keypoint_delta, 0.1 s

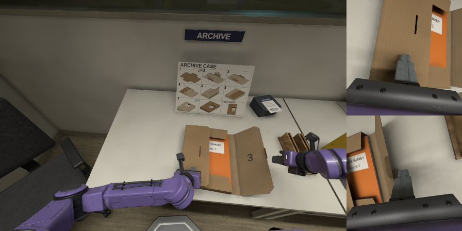R 421 582 247, -7 90 43, 96 17 -20, 0. L 86 652 228, 34 75 56, 94 -28 -19, 0. Base. Head -2 50. Camera 717, 0 77 64, 100 0 0

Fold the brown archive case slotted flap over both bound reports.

R500500500500500500500500500 L500500501499500500498500500 B500500500
